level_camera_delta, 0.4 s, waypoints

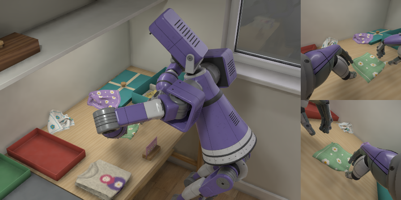R -74 1237 1646, -14 99 6, -91 -15 38, 30, tips 15 24 124, 21 69 125, 4 69 125, -13 69 122. L -169 1208 1518, 22 88 42, 75 12 -65, 31, tips 15 -24 124, 21 -70 125, 4 -70 126, -13 -70 121. Base. Camera 1281, 0 55 83, 100 0 0

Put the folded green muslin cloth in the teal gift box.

R502497500500499499501t500500500i500501500m500501500 L500501500500500500501t500500500i500500500m500500500r500501500 B499500500
